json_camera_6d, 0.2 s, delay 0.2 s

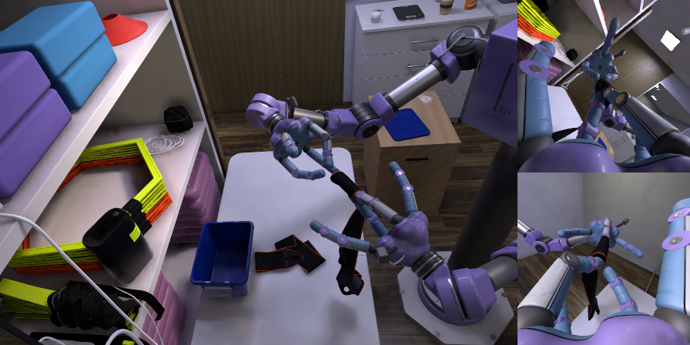R 159 -9 843, 55 62 -56, -61 75 25, 7, tips 0 -15 176, 138 0 165, 0 12 174, -138 0 164. L 220 54 775, -56 -64 52, -18 -52 -83, 0, tips 0 9 183, 115 0 177, 0 -8 183, -116 0 177. Camera 1140, -15 -71 -69
{"right": {"position": [0.159, -0.009, 0.843], "rotation": [-0.574, -0.206, -0.792, -0.609, 0.754, 0.245], "gripper": 0.007, "thumb": [0.000, -0.015, 0.176], "index": [0.138, 0.000, 0.165], "middle": [0.000, 0.012, 0.174], "ring": [-0.138, 0.000, 0.164]}, "left": {"position": [0.220, 0.054, 0.775], "rotation": [-0.811, 0.558, -0.175, -0.180, -0.522, -0.834], "gripper": 0.000, "thumb": [0.000, 0.009, 0.183], "index": [0.115, 0.000, 0.177], "middle": [0.000, -0.008, 0.183], "ring": [-0.116, 0.000, 0.177]}}

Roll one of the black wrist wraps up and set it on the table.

{"right": {"position": [0.159, -0.002, 0.850], "rotation": [0.004, -0.670, -0.743, -0.835, 0.406, -0.371], "gripper": 0.020, "thumb": [0.000, -0.020, 0.179], "index": [0.143, 0.000, 0.161], "middle": [0.000, 0.020, 0.178], "ring": [-0.146, 0.000, 0.157]}, "left": {"position": [0.220, 0.054, 0.775], "rotation": [-0.811, 0.559, -0.175, -0.180, -0.522, -0.834], "gripper": 0.000, "thumb": [0.000, -0.006, 0.175], "index": [0.115, 0.000, 0.177], "middle": [0.000, 0.010, 0.174], "ring": [-0.116, 0.000, 0.177]}}
